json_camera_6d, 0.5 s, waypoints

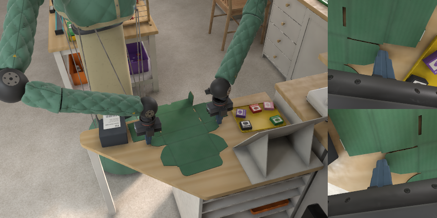R -70 146 1380, -1 74 68, 95 -21 24, 0. L 263 58 1451, 10 71 70, 94 -29 16, 0. Camera 1068, -5 -72 -69
{"right": {"position": [-0.070, 0.146, 1.380], "rotation": [-0.314, -0.644, 0.698, 0.950, -0.205, 0.237], "gripper": 0.000}, "left": {"position": [0.263, 0.058, 1.451], "rotation": [-0.315, -0.643, 0.698, 0.944, -0.288, 0.161], "gripper": 0.000}}

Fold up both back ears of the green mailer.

{"right": {"position": [-0.060, 0.121, 1.360], "rotation": [-0.314, -0.643, 0.698, 0.949, -0.214, 0.231], "gripper": 0.000}, "left": {"position": [0.250, 0.039, 1.427], "rotation": [-0.315, -0.641, 0.700, 0.945, -0.276, 0.173], "gripper": 0.001}}
